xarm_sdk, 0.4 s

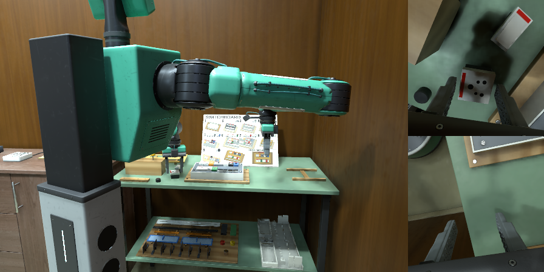R 579 -310 157, -1 0 -100, 94 34 -1, 56. L 487 112 36, -1 0 -100, 63 -78 -1, 56. Base. Camera -578 -622 459, 86 46 -20, 47 -88 -2
right.set_servo_cartesian([578.9, -310.4, 156.9, -179.5, -0.3, 109.7])
right.set_gripper_position(432)
left.set_servo_cartesian([487.0, 112.4, 35.7, -179.7, 0.1, 39.0])
left.set_gripper_position(432)
base.move(0.0, 0.0, 0.0)

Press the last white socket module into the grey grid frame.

right.set_servo_cartesian([579.0, -310.3, 156.9, -179.5, -0.3, 109.7])
left.set_servo_cartesian([487.6, 112.1, 41.9, -179.7, 0.1, 39.0])
left.set_gripper_position(216)
base.move(0.1, 0.0, 0.0)
